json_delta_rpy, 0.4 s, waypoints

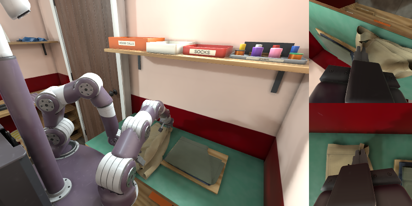R 712 -37 58, 57 13 -81, 21 -98 -1, 4. L 300 -97 76, 36 -43 -83, 9 90 -43, 3. Base. Camera -146 -471 717, 75 50 -43, 55 -83 1

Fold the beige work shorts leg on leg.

{"right": {"position": {"x": 0.0, "y": -1.3, "z": -7.8}, "rotation": {"roll": 0.0, "pitch": -0.1, "yaw": 0.0}, "grip": 0.06}, "left": {"position": {"x": -3.2, "y": -16.3, "z": -27.1}, "rotation": {"roll": -1.0, "pitch": 0.7, "yaw": -0.3}, "grip": 0.05}}
